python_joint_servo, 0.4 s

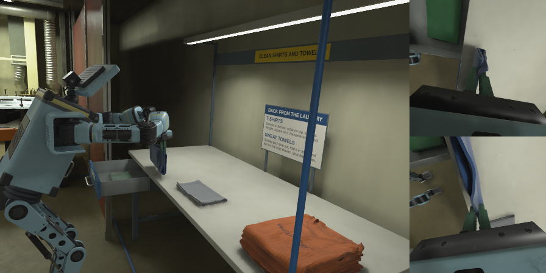R joints 116 27 -82 83 -96 95 -27, 589 -143 968, 10 0 -100, 99 -13 10, 7. L joints 109 12 -68 69 -110 102 -45, 616 73 968, 11 -1 -99, 99 -13 11, 7. Torso joints 404. Base. Camera -185 -1616 1404, 58 79 -20, 81 -58 6
right.servo_j([2.024, 0.475, -1.424, 1.456, -1.684, 1.656, -0.475])
right.gripper.move(0.007)
left.servo_j([1.895, 0.215, -1.180, 1.210, -1.922, 1.780, -0.790])
left.gripper.move(0.007)
torso.move(0.404)
base.move(0.000, 0.000, 0.000)

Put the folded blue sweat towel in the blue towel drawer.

right.servo_j([2.028, 0.342, -1.429, 1.416, -1.683, 1.669, -0.381])
right.gripper.move(0.004)
left.servo_j([1.899, 0.386, -1.210, 1.351, -1.844, 1.779, -0.802])
left.gripper.move(0.008)
